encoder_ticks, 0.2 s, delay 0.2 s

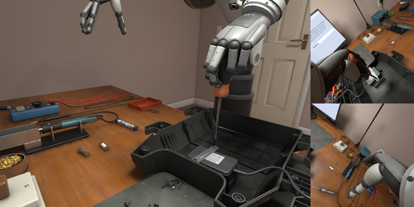R joints 107 34 -107 109 -125 69 -95, 591 -70 280, 0 0 -100, 100 0 0, 81, tips 13 -10 103, 18 89 104, 3 90 105, -11 90 102, -24 88 86. L joints 77 69 -88 119 48 -52 63, 523 234 188, -6 -14 -99, -100 6 5, 19, tips 12 -23 104, 20 -53 104, 5 -56 103, -9 -36 47, -18 -35 43. Torso joints 263. Camera 836 427 254, -61 -73 -30, -77 63 1
3268,2439,834,3290,628,2838,966,81,13,-10,103,18,89,104,3,90,105,-11,90,102,-24,88,86,2919,2830,1051,3402,2598,1455,2761,19,12,-23,104,20,-53,104,5,-56,103,-9,-36,47,-18,-35,43,263

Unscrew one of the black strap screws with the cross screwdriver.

3271,2435,837,3284,632,2839,962,81,13,-10,103,18,89,104,3,90,105,-11,90,102,-24,88,86,2834,2727,1111,3419,2434,1098,3288,5,15,-44,97,18,-47,103,5,-49,101,-9,-36,46,-18,-35,43,261
